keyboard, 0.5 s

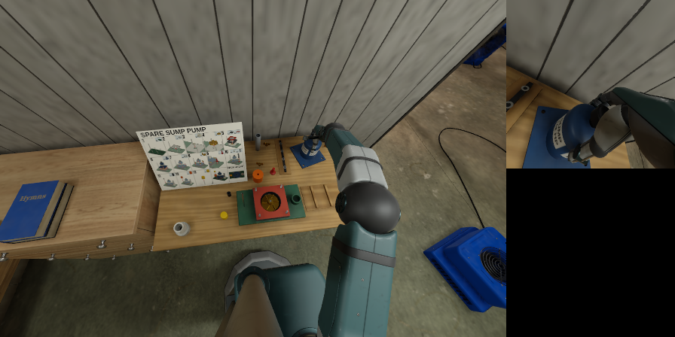R 299 681 509, 0 100 0, 23 0 97, 75, tips 15 0 125, 24 91 125, 6 90 125. Base. Head 83 62. Camera 1635, 0 88 47, 100 0 0

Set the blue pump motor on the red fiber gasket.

> r16 x15
